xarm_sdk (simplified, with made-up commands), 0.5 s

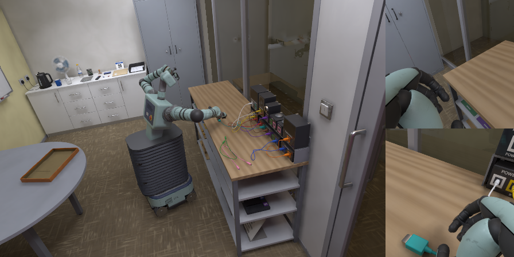R 517 -278 40, 8 56 -83, 99 -13 0, 12, tips 14 22 90, 14 56 91, 5 37 62. L 473 399 243, 46 -25 -85, -48 -88 0, 19, tips 14 -17 90, 14 -61 92, 5 -36 62. Base. Camera -436 -1845 1013, 35 80 -49, 88 -46 -13
right.set_servo_cartesian([516.8, -278.2, 39.8, 179.8, -34.4, 82.5])
right.set_gripper_position(123)
right.move_thumb(14.4, 22.3, 90.1)
right.move_index(14.3, 56.4, 91.4)
right.move_middle(5.4, 36.7, 62.3)
left.set_servo_cartesian([472.7, 399.2, 243.0, 179.8, -31.3, -28.3])
left.set_gripper_position(198)
left.move_thumb(13.6, -17.4, 90.1)
left.move_index(13.7, -61.0, 91.6)
left.move_middle(4.9, -36.5, 62.3)
base.move(0.0, 0.0, 0.0)

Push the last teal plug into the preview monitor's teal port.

right.set_servo_cartesian([519.2, -257.7, 2.4, 180.3, -32.3, 81.2])
right.set_gripper_position(82)
right.move_thumb(14.4, 23.8, 90.5)
right.move_index(14.8, 54.5, 91.8)
right.move_middle(4.9, 36.6, 62.8)
left.set_servo_cartesian([473.2, 399.9, 242.4, 179.7, -31.3, -28.3])
left.set_gripper_position(197)
left.move_thumb(13.6, -17.5, 90.1)
left.move_index(13.6, -61.7, 91.6)
left.move_middle(4.9, -36.4, 62.2)
base.move(0.0, 0.3, 0.0)
